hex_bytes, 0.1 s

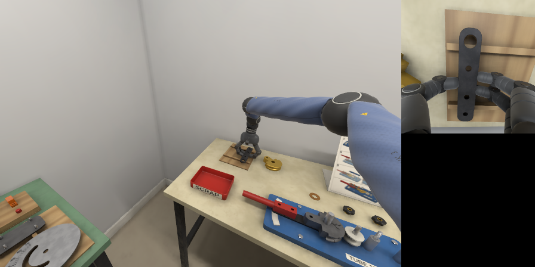R 298 571 815, -2 100 3, -85 -3 52, 30, tips 0 -28 158, 15 25 160, -15 25 160. Base. Camera 584, 0 45 89, 100 0 0

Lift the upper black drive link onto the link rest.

80280180A800800800E5E800800800800800800800800800800800800
